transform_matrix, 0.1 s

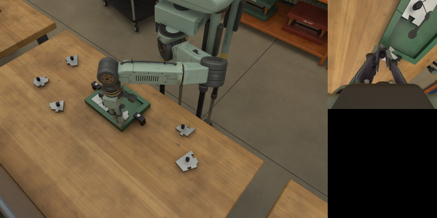R 645 16 103, 0 1 -100, -94 -35 -1, 14. Base. Camera 1048 508 963, -49 -34 -80, -56 83 0
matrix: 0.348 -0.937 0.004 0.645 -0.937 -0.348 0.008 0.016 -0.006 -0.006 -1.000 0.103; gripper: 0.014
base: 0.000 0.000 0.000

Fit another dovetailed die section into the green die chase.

matrix: 0.498 -0.867 0.001 0.624 -0.867 -0.498 -0.004 -0.036 0.003 0.001 -1.000 0.104; gripper: 0.000
